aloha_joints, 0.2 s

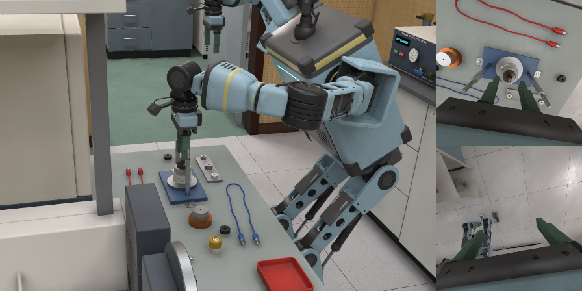R joints 60 115 -6 127 123 -96 31, 305 -421 215, 0 0 -100, 0 -100 0, 110. L joints 131 41 -93 84 -83 95 -138, 584 259 109, 0 0 -100, -3 -100 0, 41. Torso joints 359. Base. Camera 901 1500 716, -29 -86 -42, -95 30 4
[2.291, 0.711, -1.629, 1.465, -1.442, 1.650, -2.413, 0.37, 1.048, 2.003, -0.102, 2.214, 2.142, -1.679, 0.541, 1.00, 0.359, 0.000, 0.000, 0.000]

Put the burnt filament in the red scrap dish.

[2.259, 0.715, -1.637, 1.473, -1.463, 1.618, -2.410, 0.37, 1.048, 2.002, -0.102, 2.213, 2.142, -1.679, 0.541, 1.00, 0.359, 0.000, 0.000, 0.000]
